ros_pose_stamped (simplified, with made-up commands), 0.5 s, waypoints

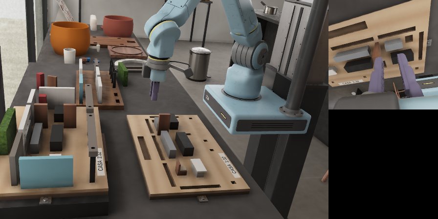R 496 288 135, 2 0 -100, -4 -100 0, 22. Base. Camera 719 1223 508, -24 -89 -40, -97 22 11
pose: {position: {x: 0.4959, y: 0.2882, z: 0.1354}, orientation: {x: 1.000, y: -0.018, z: 0.012, w: 0.000}}
gripper: {position: 0.0223}
base: {forward: 0.0000, left: 0.0000, turn_left: 0.000}

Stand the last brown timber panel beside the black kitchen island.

pose: {position: {x: 0.6324, y: 0.1534, z: 0.1360}, orientation: {x: 0.994, y: -0.097, z: 0.059, w: 0.006}}
base: {forward: 0.0000, left: 0.0001, turn_left: 0.000}
